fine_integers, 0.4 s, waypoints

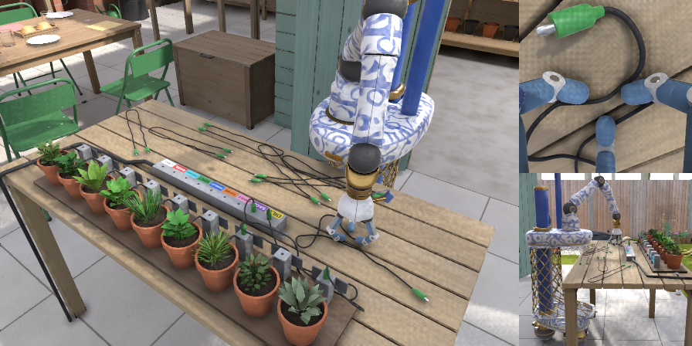R 427 204 3, 1 1 -100, 91 41 1, 32, tips 0 -24 133, 20 12 132, -21 12 133. Base. Camera 1145 458 736, -64 -49 -58, -60 80 -1
42703,20391,262,17115,26315,129,3163,0,-2439,13278,2026,1165,13225,-2050,1186,13297,0,0,0

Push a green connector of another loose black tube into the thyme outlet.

42710,20403,436,17115,26315,127,3094,0,-2400,13260,2011,1139,13228,-2072,1187,13291,60,90,1
